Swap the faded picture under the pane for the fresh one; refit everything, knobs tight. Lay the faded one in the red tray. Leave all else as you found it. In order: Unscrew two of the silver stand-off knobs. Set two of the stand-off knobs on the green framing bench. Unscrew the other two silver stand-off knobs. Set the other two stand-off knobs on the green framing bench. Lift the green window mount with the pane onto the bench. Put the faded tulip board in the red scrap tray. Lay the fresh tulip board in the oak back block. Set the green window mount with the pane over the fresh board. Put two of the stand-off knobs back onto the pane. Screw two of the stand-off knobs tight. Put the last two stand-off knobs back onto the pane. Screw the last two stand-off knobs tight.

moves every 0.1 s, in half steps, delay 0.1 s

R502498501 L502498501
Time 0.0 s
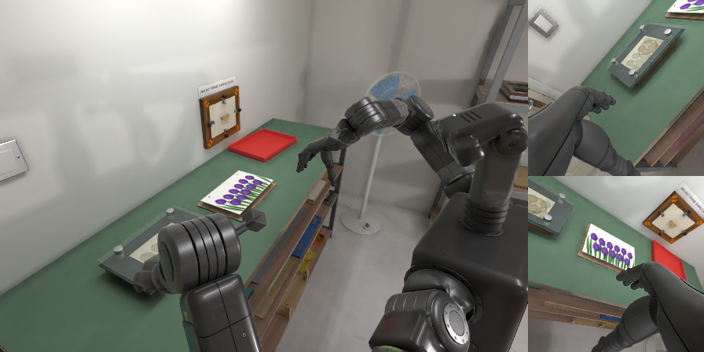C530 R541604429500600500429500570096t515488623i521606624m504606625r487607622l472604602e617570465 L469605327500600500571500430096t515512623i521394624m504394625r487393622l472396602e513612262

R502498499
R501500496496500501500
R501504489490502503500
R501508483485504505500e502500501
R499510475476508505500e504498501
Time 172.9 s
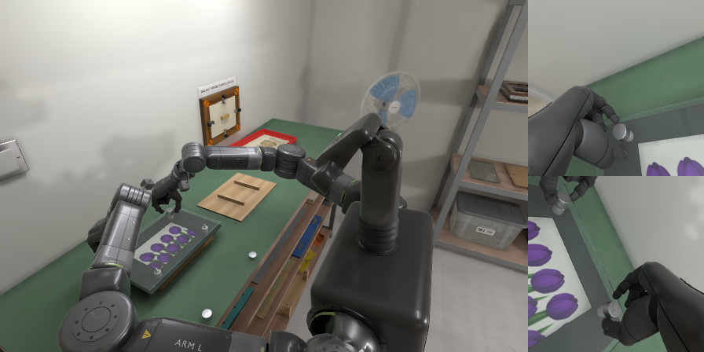C530 R425645440497599515402500482019t515524624i515571625m506543574r490540566l479539559e525607457 L402645396500600510600501492018t515476624i515430625m507457573r490460566l478461559e446604311

R507498501513396507500 L505498497518396504500
R507498501507398505500t500503500i500498500 L506498499515400506500t500497500i500502500
R504498500505406504500t500504500i500497500 L506500499510408506500t500496500i500503500
R502498499502424504500i500496500 L506500499505424504500t500496500i500503500
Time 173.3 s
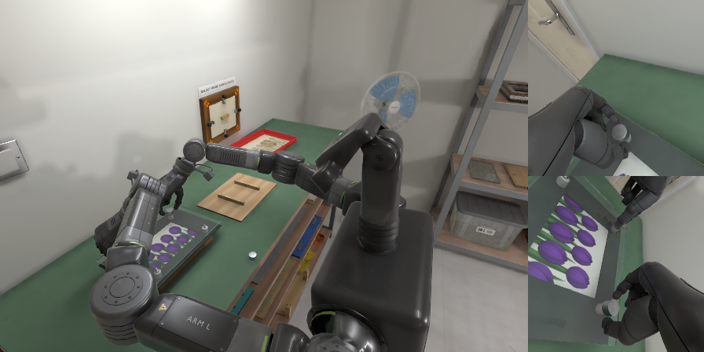C530 R426644441482597515436500423017t515525624i515570625m506543574r490540566l479539560e524612456 L402644396487598518581500558016t515475624i515430625m507457574r490460566l479461559e449605324

R502498499501454502500t500503500i500496500 L505498497501454502500t500496500i500504500
R504496498t500503500i500496500 Lt500496500
Ri500496500 Lt500496500i500504500
Rt500498500i500496500 Lt500501500i500504500
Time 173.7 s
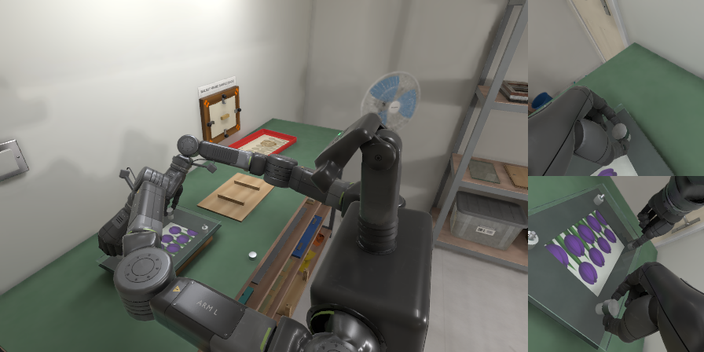C530 R425645441478597509460499409012t515528624i515566625m506543574r490540566l479539560e517612450 L402645396481597514562501578011t515472624i515434625m507457574r490460566l479461559e453605335

Rt500501500i500499500 Lt500498500i500501500
R501498497502522499500t501507498i501493498m500501498r500500498l500500499 L499498498500522500500t500492498i501506498m500500499r500500499l500500499e490492478
R501498497500552500500t501514497i502488496m501500497r500500497l500500497e534502538 L499498498498552496500t501485496i502511497m500500497r500500497l500500497
R500498496499578498500t501515496i502486495m501500497r500500497l501500497 L498496496495578496500t501484495i502514496
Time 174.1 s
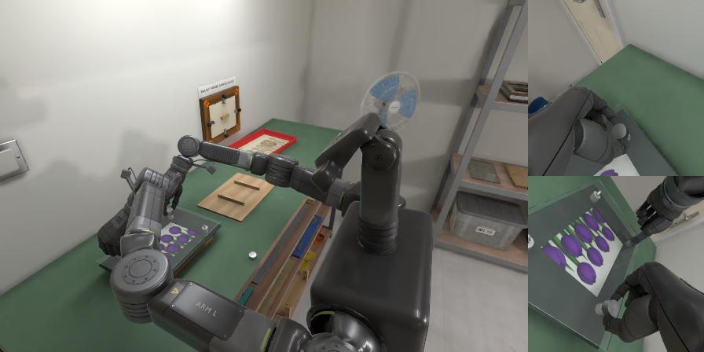C530 R425645441479597511456500410011t515528624i516564625m506543574r490540566l479539560e518612451 L402645397482597515566501575010t515471625i515435625m507457574r490460566l479461559e452605333

R500496496495590496500m500500497r500500497 L496496497490592494500m500500497r500500497l501500497
R498496496493598495500i502486496m500500497r500500497l501501497 L497496499485598494500t501484495i502515495m500500497r500500497
R498494496486602496500t502514496m500500497r500500497 L498496501482602496500m500500497r500500497l501499498e485498435
R497494499483606498500m500500497r500500497l500500498e492484493 L499496503481604499500m500500497r500500497l500500498
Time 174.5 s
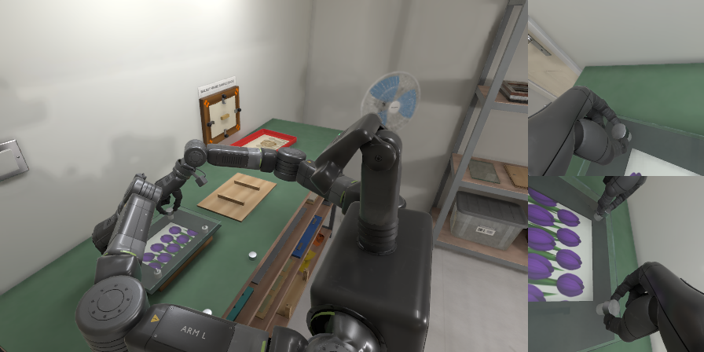C530 R425645441492598518410501457009t514530624i516563625m507543569r490540561l480539555e525610458 L402645396497599514598501518008t515470624i515436625m507457569r490460562l479460555e447605318

R498496501478610498500t503514496m500500497r500500497l500500498 L501496502477608503500
R501496502476614502500 L502496504477612508500i502514496m500500497r500499497l500500498
R501496502474616507500i501487496m500500497r500501498l500501498 L504496503478616514500
R504496503474616512500 L505496502480616518500m500500497l500499498e497510474
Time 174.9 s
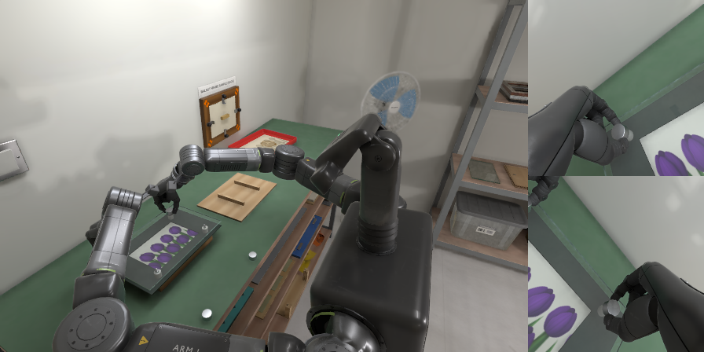C530 R425645441501600505405500530009t514530624i517563625m507544566r490540558l479540553e524607456 L402645397499600499584500446008t515470624i515437625m507457566r490460558l479460553e445605309

R504496500479614516500 L506496499485612519500
R506496499483610518500m500501499r499501499l500501499 L506496499490608519500m500499498r500499499l500499499
R505496497489606517500e459492450 L505496497496606518500
R505496497493602517500 L504496495500604516500
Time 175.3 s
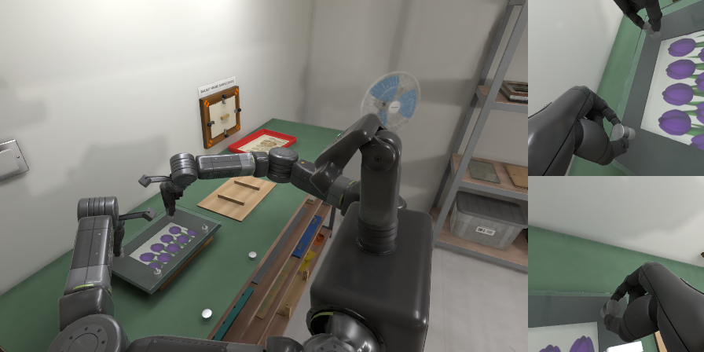C530 R425645441488599494452500588009t514530624i516563625m507544563r490541557l479541551e518607451 L402645397484599496524500403009t515470624i515436625m507456563r490459557l478459551e444608304

R504496495497600515500t504515496m500501499r500502499e448490426 L504496495500600512500m500499500r499499499l500499500
R504496495498592513500 L504496495502592508500
R504494495499578507500t504510497i501491497r500501500 L503496496500578504500t500489497i502510497
R505496497499552503500t501503499i500497499m500499501r500499500 L504496498501552502500t500497499i501503499r501500500l500501500
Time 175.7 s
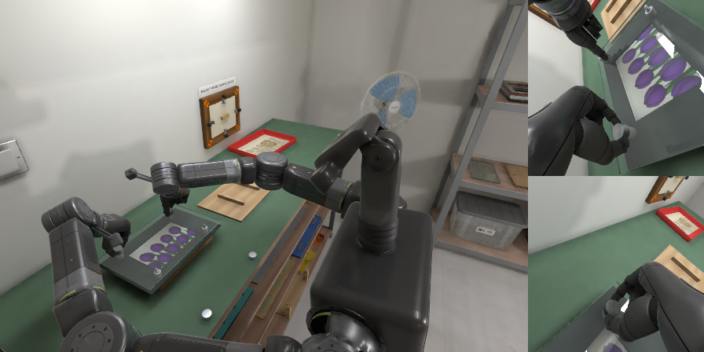C530 R425645441477597503515500599010t513530624i516563625m507545562r490543556l478541551e509605439 L402645396479597510460501408009t516470624i515436625m507455563r490458556l478458551e445612309

R505496497500528500500t500499500i500501500 L504496500499526503500t500501500i500499500m500501500
Rt500498500r500499500 Lt500501500
R505496497500496500500t500498500i500501500 L504496500498496501500t500502500i500499500
R505498502499466498500t500498500i500501500 L503498501500468500500t500502500i500498500r500501500
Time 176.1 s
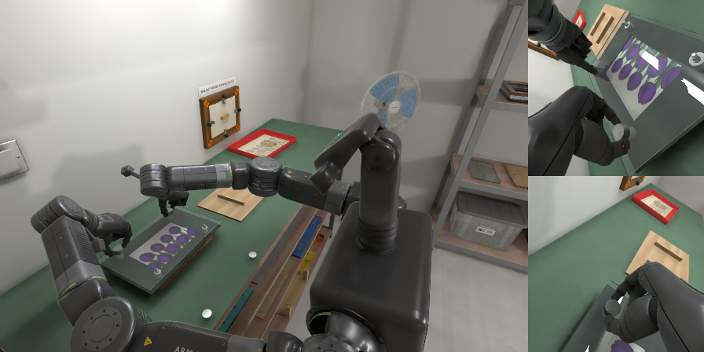C530 R425645441478597508532500595012t513528624i516566625m507544563r490542556l478541551e505605430 L402645396480597514445500417012t516472624i515434625m507456563r491458556l478459551e446612315

R502498504499438494500t500497500i500503500e536498567 L504498503499438498500t499505500i500496500m500500502r500501502l501500501e491500446
R503498505499414489500 L504498503498414496500t499504500m500501506r499501504l501501503
R502496504500404487500t501497500m500500503r500499502l500499501 L505496504499404494500m499501508
R502498504503400485500i500501500m500500506r500499504l500499503e549500565 L502498504500398488500m499500506r500501506l500501505
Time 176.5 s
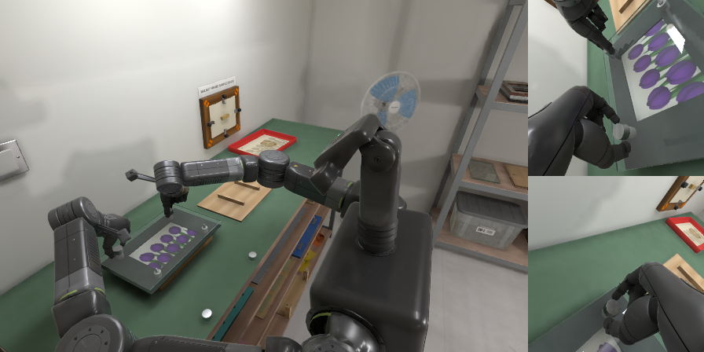C530 R425644441480598500497500600016t513525624i516569625m507544563r490542556l478541551e511605441 L402645396478597505477500403018t516476624i515431625m507456566r491459558l478459552e445611307

R498498501507400483500t502499500m500499507l500498506 L500498504505398484500m500500502l500501504
R497498499513396482500m500500506r500499506 L498498501508396482500m500500502r500500504l500501504
R498498496516394484500m500500504l500500503 L498496501513394482500m500500502r500500502
R500498496520390487500i499501500r500500504l501500502e527504529 L499496498516390482500m500500502r500500502l501500502
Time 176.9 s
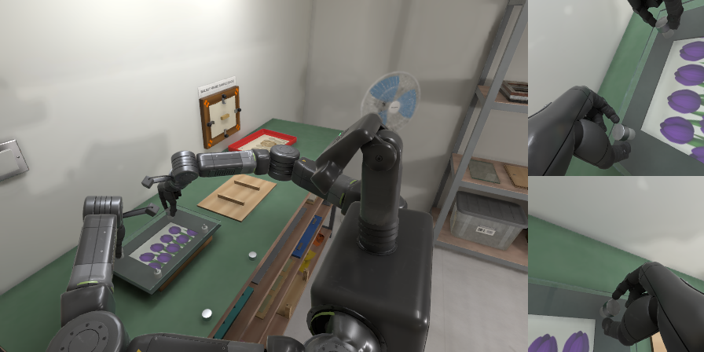C530 R425645441496600496427500568018t515524624i516570625m507544572r490540563l478539557e519605452 L402645397490599494552500415019t515477624i515430625m506457572r490460565l478461558e445606304

R503498496524386489500m500500502r500500502l501500502 L501496497521386484500m500500502
R503496496527386495500r500500502 L500498496525384487500m500499502
R505498497523388501500l500500501 L502498495526386493500
R505498497521392505500 L503498496523390497500
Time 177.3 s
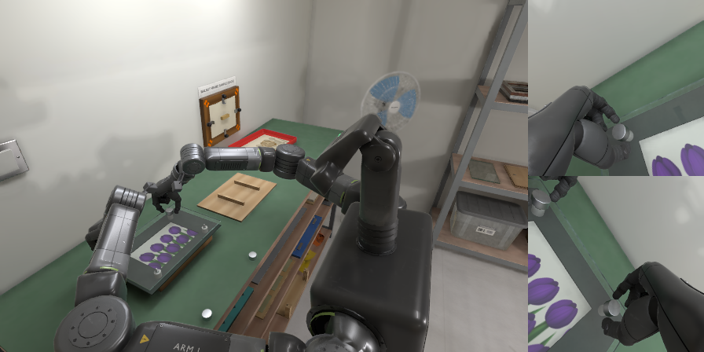C530 R425644440500599512400500498019t515524624i515571625m507544574r490540566l479539559e524607457 L402645396501600506597501476019t515477624i515430625m506457574r490460566l479461560e445605309

R506500499516394505500 L505498497522394502500e514498563
R506498499513396507500 L506498499518396504500
R507498501507400505500t500503501i500495500 L506498499513402507500t500495500i500505500
R505498502505408504500 L507500501509410504500
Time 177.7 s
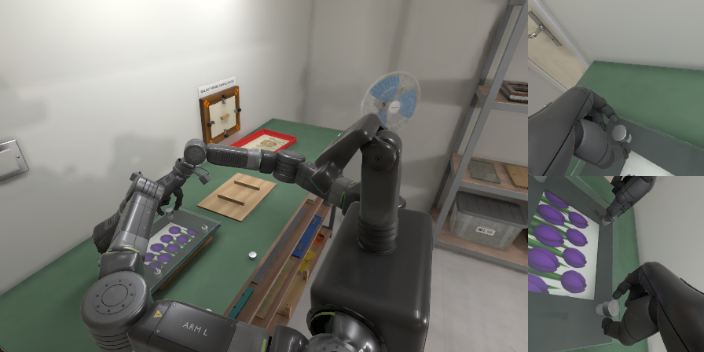C530 R425645441485597517426500433018t515524624i515571625m507544574r490540566l478539559e525611457 L402644396490598518589501546019t515477624i515430625m506456574r490460566l479461560e448605320

R503498501502426504500t500504500i500494500 L507500501505426504500t500495500i500505500
R504498498501458502500t500506500 L505500497503458501500t499496500i500505500
R504496498i500499500 Lt500496500i500501500
Rt500500499i500497500 Lt499500500i500503500
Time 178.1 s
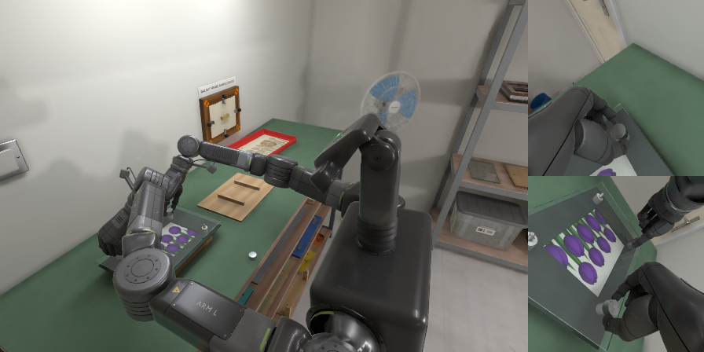C530 R425645441478597510459500409012t515529625i515566626m507544574r490540566l478539559e518612450 L402645397481597515562500578011t515472625i515435626m506456574r490460566l479461560e453606335

Rt500505498i501491498m499500499r500500499 Lt500494498i500507498m500500499r500500499l500500499
R503498496500502500500t501511497i503485496m500500497r500500497l501500498 L502498499500504500500t501488496i502514496m500500497r500500497l500500498
R501498497500524500500t501516496i503482494e517498518 L502496499497524499500t501484495i503517494l500500497e493494479
R503496496500554500500m500500497r500500497l501500497 L501496497496554497500m500500497r500500497
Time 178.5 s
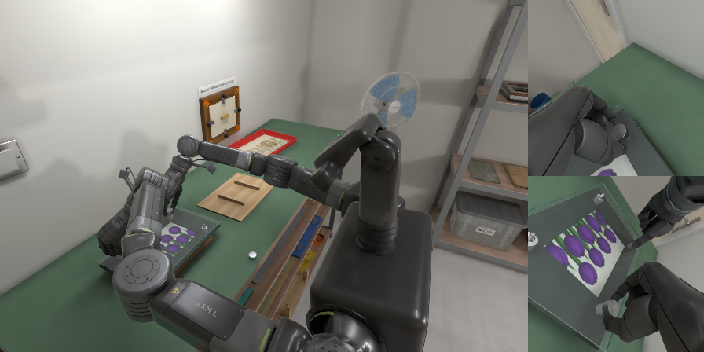C530 R425645441478597510458500409010t515529624i516564626m506544572r490540564l479539558e517612450 L402645397482597515564500577010t516470624i515436626m506456573r490460564l479461558e453606335

R503496496499580498500t502516495m500500497r500500497 L500494496494580497500m500500497r500500497l501499497
R500496496495594496500m500500497r500500497l501500498 L499494498490594494500t500485496i502516495m500500497r500500497e473496421
R499496498491600496500m500500497r500500497l500500498 L497494499485598494500m500500497r500500497l501499498
R499496498486604496500 L498494501482602496500m500500497r500500497l500500498
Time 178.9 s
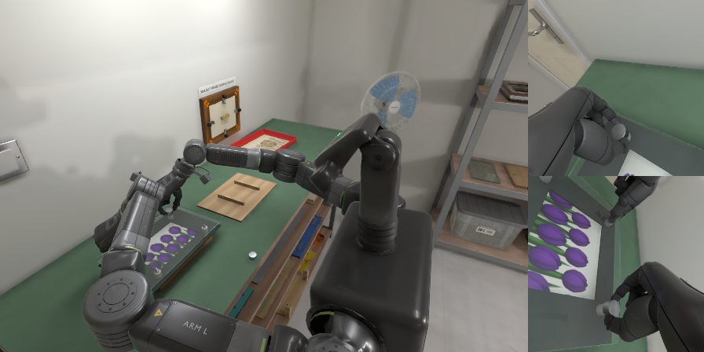C530 R425645441489598518417501444009t513529624i515563625m507544568r490540561l479539555e525611457 L402645396494599516594501533009t516470624i516436625m507456569r491460561l479460555e448605321

R498496501484606495500t505516496m500500497r500501497l500500498e487492489 L501496502479606500500
R499496503478610498500 L502496504477610503500t500484495m500500497r499499498l500500498e492502456
R502496504476614502500t505515496m500500497l500501498 L502496504477612508500
R505496504475618509500r499501498 L504496503478616514500m500500497r500499498l500499499
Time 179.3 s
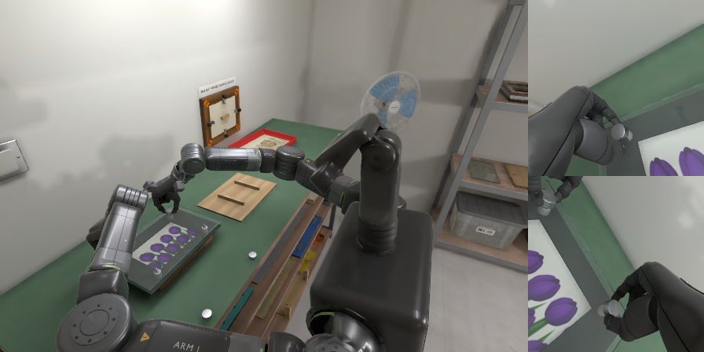C530 R425645441501600508401500512009t514530624i515564625m507544565r491540558l479539553e524608457 L402645397501600502592500462009t516470624i515436625m507456565r490460558l479460552e445605310

R504496503477618512500 L505496502483616518500
R505496502479614516500m500501499r499501499l500501499 L506496499486614521500e497514479
R506496499484610518500 L505496497491608521500m500499499r499498499l500499499
R506496499490606519500e460488451 L505496497496604518500
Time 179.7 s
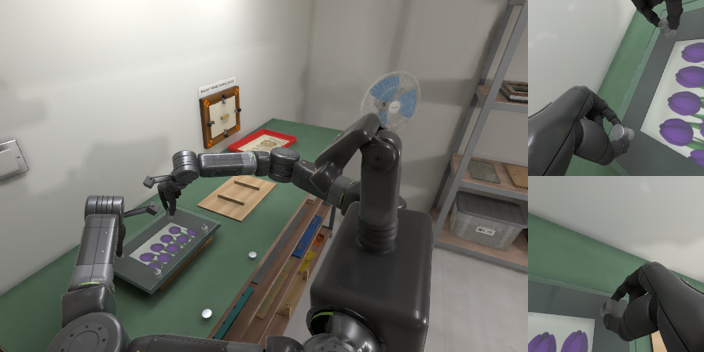C530 R425645441493600494438500579010t515530624i515564625m507545563r490541556l478541551e520607452 L402645397486599495539500408009t516470624i515436625m507456563r490459557l479459552e445607304

R507496496495604516500r500502499l500501499 L503496496499602514500
R505496497497600515500 L503496496501600511500
R504496495500592512500 L503496496501592506500
R504496495502576508500t502510497i502489497 L503496496502578504500t499490497i502511497
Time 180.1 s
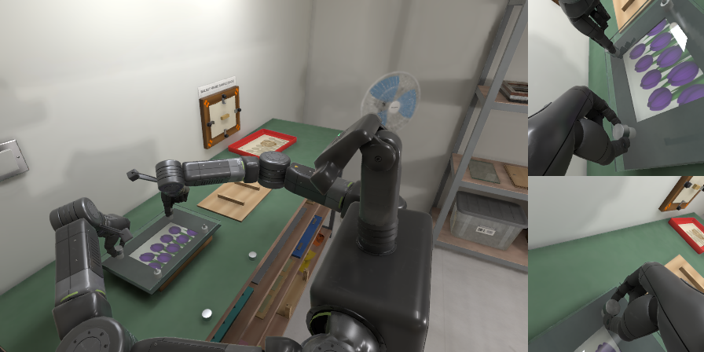C530 R425645441479598500503501600010t515530624i515564625m507545563r490543556l478542550e511606442 L402645396478597507472500404009t517470624i515436625m507455562r490457556l478458551e445612306

R504496495502548504500t501502500i500498500r500499500 L504496498501550502500t499498500i500503500
R504496498501524502500t501499500i500501500 L504496500500526500500t500501500i500499500
R504496500500508500500t501499500i500501500 L504498500498508501500t499502500i500499500
R504496500499494498500t501498500i500501500e501494502 L504498500498492501500t499502500i500498500
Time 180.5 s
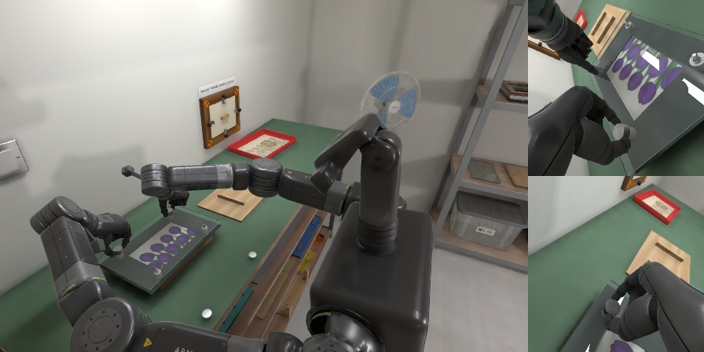C530 R425645441477597508532500595012t515528625i515566626m507545563r490542556l478542550e505607431 L402645396481597514444501417012t518471624i515434626m507455562r490457556l478458551e446612315

R504498503498464496500t500498500i500502500e519494540 L504498500498464501500t499502500i500498500
R502498504499434494500t500495500i500504499m500499503r500499502l501499502 L504498503497436499500t499504500i500496500m500501503r500501502l500501501
R503498505500414491500i500504499m500499506r500499504l500499503 L505496504498414496500t499504500m500501506r501503503l501503503e493488445
R502498504500404488500i500502500m500500506r500499507l501498506 L505498504500404491500t499503500r500502506l500501504
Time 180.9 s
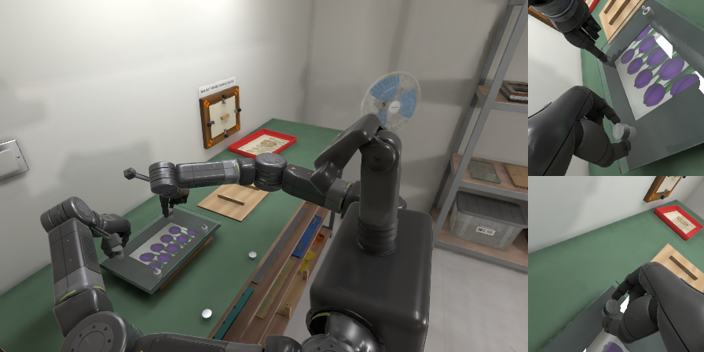C530 R425645441479598501503500600017t515525624i515569625m507544565r490541557l478541552e509606438 L402645396478597507471500404017t517475624i515431626m507456564r490458557l478459551e445613310

R499496503505400484500m500500506r500499506l500499503 L502496504502398487500t499501500m500500506r500501504l500501503
R498496501508398482500m499500505r500500504e539496547 L500498504503398485500t499500500i500500499m499500506r500500503l500499504
R497496499513396482500m499499503r500500502l500500502 L498498501507396483500t499500500r500500502l501501504
R499496498516394484500m500500502r500500502 L497496499513392482500r500500502l501501504
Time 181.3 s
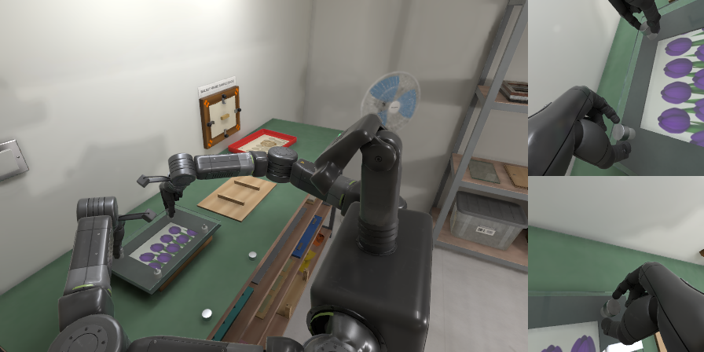C530 R425645441491599494446500584019t515523624i515571626m506544572r490540563l478540555e518606450 L402645397484599495530500405019t516477624i515430626m506456571r490460562l478460556e444608304

R500498496520390487500r500500502 L499496498517388482500m500500501r500500502
R502498495525386491500m500500501l501500502e524508523 L499496498521386484500r500500502
R503498496525384496500 L501498497526384488500m500500501r500500502
R505498497523388501500 L503498496527386495500
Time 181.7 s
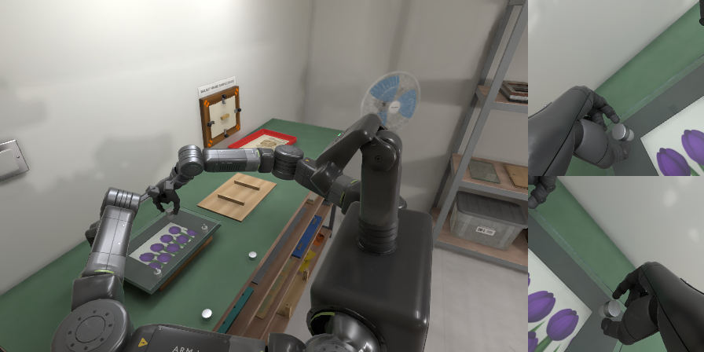C530 R425645440501600508401500515019t515523624i515571626m506543574r490541566l479540558e523607456 L402645396500600502591500459019t515477624i515430625m506456574r490460565l479461560e445605308

R506500499520392503500l500499501 L504498495524392498500
R506498499517394507500 L505498497521394500500
R507498501511396508500 L506498499517396502500e521500580
R507498501506402506500t500505500i500494500 L506500499512402505500t500495500i500503500
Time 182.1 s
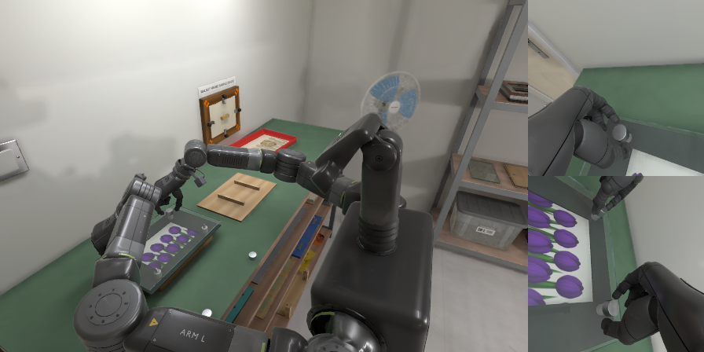C530 R425644441489598518416500445019t515523624i515571626m506543574r490541566l479539560e525611458 L402645396494598517595500532019t515477624i515430625m506456574r490460566l479461560e447605317

R505498502505410504500 L506498499508410507500
R502498499502430504500t500505500i500494500 L506498499505430504500t500495500i500504500
R503498496501462502500t500504500i500499500 L505498497501462502500t500495500i500504500
Rt500504500 L503498496500488500500
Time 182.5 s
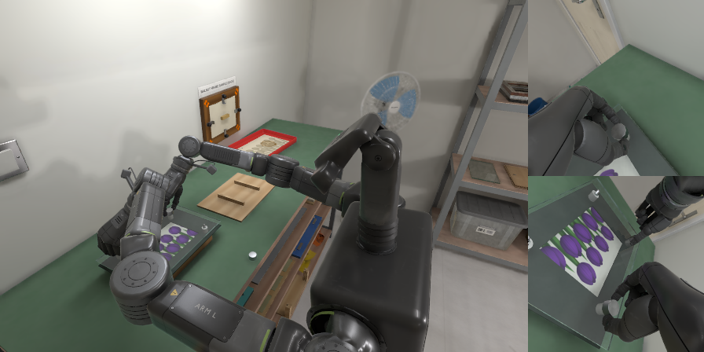C530 R425645441478597510457499410012t516528625i515566626m506543574r490541566l478539560e519613451 L402645397482597515564500577012t515472625i516433625m506456574r490460566l479461560e452606333

R504496498502498499500t500504499i501493498 Lt500499500i499500500
Rt500510497i501487496m500500497r500500498l501501498 Lt500494498i500505499m500500499r500500499l500500499
Rt501515495i502482494r500500497 Lt500488496i501511497m500500497r500500497l500500497
Ri502484495m500500497r500500497l501500497 Lt501485495i502515496l501500497
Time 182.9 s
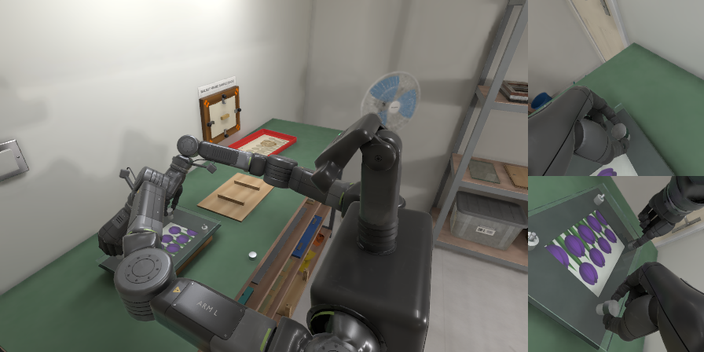C530 R425645441478597510460500409009t515530624i515564625m506543572r490541565l479539558e517612450 L402645397481597514562500578010t515470624i515434625m506456573r490460565l479461559e453606335

Rm500500497r500500497l500500497 Li502513496m500500497r500500497l501499497
Rm500500497r500500497 Lt501484496i502514496m500500497r500500497l501499497
R504492498i503484495m500500497r500500497l500500498 Lm500500497r500500497
Rm500500497r500500497l501501498 Lm500500497r500500497l500500498
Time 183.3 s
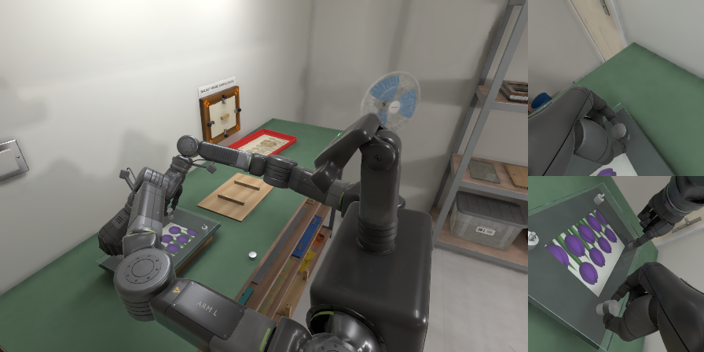C530 R425645441478597510459500409009t516530624i515564625m506543569r490540561l479540555e517612450 L402645397481597514562500578008t515469624i515436625m506456569r490460561l479460555e453606335

Lt501485495m500500497r500499497l500500498
Rm500500497r500501497l500501498
R504494498 Lm500500497r500499498l500499498
R504494498500504500500 L503496496500504500500
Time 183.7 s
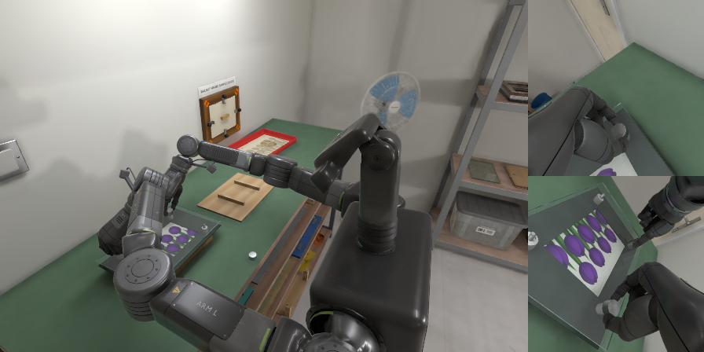C530 R425645441478597510459500409009t516530624i516564625m506544565r490541558l479541553e517612450 L402645397481597514563500578008t515469624i515436625m506456566r490459558l479460553e453606335

R503494496500528500500m500501498r499501499l500501499e518500520 L501494497499528498500
R503494496500556500500 L500494496498556496500m500499498r499499499l500499499e475494441
R502494495499580498500 L498494496494580497500
R500494496495592496500m500501500r500501499 L498494496490592494500
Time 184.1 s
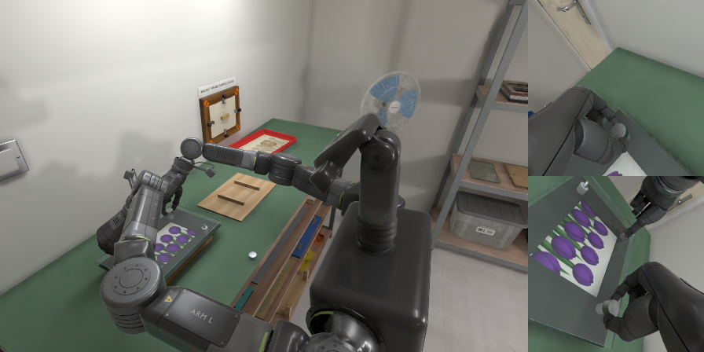C530 R425645441482597515438500421009t515530624i516564625m506544563r490542557l478542551e521612454 L402645397487598517580500560009t515469624i515436625m506455563r490459556l478459551e450606329

R498494496491600496500 L497494499485600494500r500498499e480498426
R497494499486604496500 L498494501482604496500
R498494501482608496500e487490489 L501494502479608500500
R499494503478610498500 L501494502478610505500
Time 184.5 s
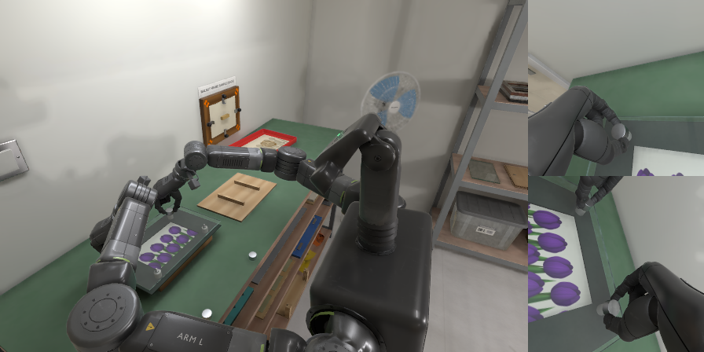C530 R425645441496599516403500477010t515530624i516564625m506545563r490543556l478542551e526609458 L402645397500600510600500497009t516469624i515436625m506455562r490457556l478458551e446605315

R501494502476614502500 L502494504476614511500e494504464
R504494503475616509500 L506494503478616514500
R504494503475616513500 L505494502482616517500
R506496503480612518500t503515496 L507494501487612518500
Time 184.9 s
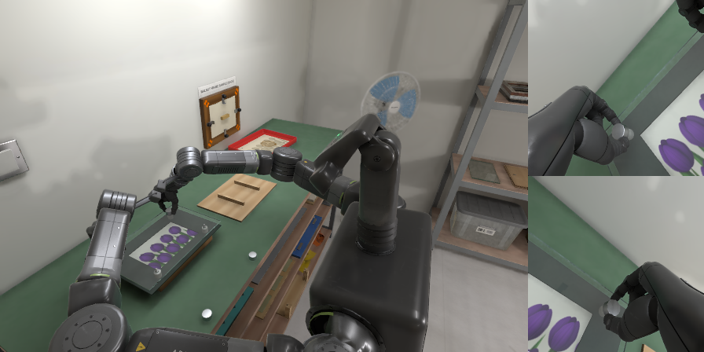C530 R425645441500600499415500552010t515530624i516564625m506545563r490543556l478542551e522608455 L402645397494600495569500428009t516469624i515436625m506455562r490457555l478458551e445606307

R507494501485608519500e465494460 L506494499493608520500
R508494498490604519500e460484451 L507496496498604517500t498485495
R507494496493602517500e452486437 L504496495500602513500
R504496495497598515500e447494424 L504496495501598511500
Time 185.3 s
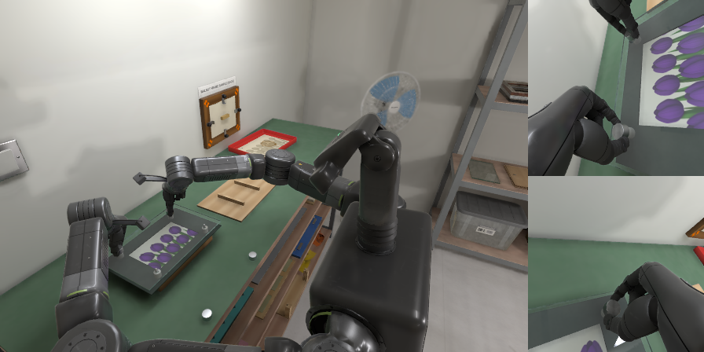C530 R425645441484599495471500596010t514530624i516563625m506545563r490543556l478542551e516607448 L402645397480598500504500400009t516469624i515435625m506455562r490457555l478458551e444610304

R504496495500592512500 L503496496502592508500
R504496495501574506500t503509498i501491498 L503496496502576504500t499491498i502509498
R505496497499546503500t501501500i500498500 L504496498501548502500t500499500i500502500
R505494497501522502500t500499500i500501500 L504496500499524503500t500501500i500499500
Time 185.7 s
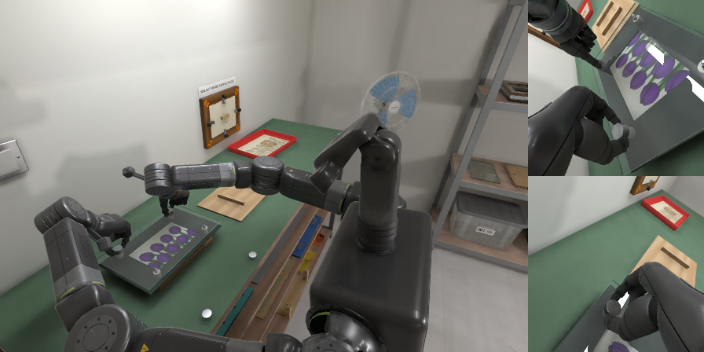C530 R425645441478597506527500596010t515530624i516564626m506545563r490543556l478542551e507606434 L402645396480597513449501414009t516469624i515435626m506455562r490457555l478458551e446612312

Rt500498500 L506496499t500501500i500499500
R504496500500490500500t500498499i500501499 L504496500498490501500t500501499i500498499
R502498504498460496500t500497500i500501499 L503496501500460500500t500502500i500498500
R502500504499432494500t500495500i500504499m500499503r500499502l500499502 L504498503499432498500t500505500i500496500m500501503r500502502l500501502e490502444
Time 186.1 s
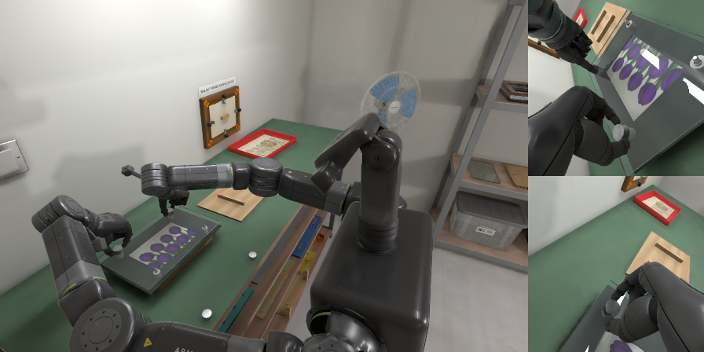C530 R425644441477597507528500596014t514527624i516567626m506545563r490543556l478542551e505606431 L402644396479597512449500414013t516472624i515433625m506455562r490457555l478458551e446612315

R502500504499412489500m500498507r500499504l501498503e547500579 L504498503499412494500t499505500m500501506r500501504l500501503
R502498504501402486500i499502500m500498508r500497505l501497504 L505498504500404491500t499503500i500499500m500500506r500503504l501503504
R500496504505398484500m500500506r500499506l500499505 L502496504502398487500m500500506r500501506l501501505
R498496501508398485500t501500500m500500504 L500498504504398486500m500500502r500501503
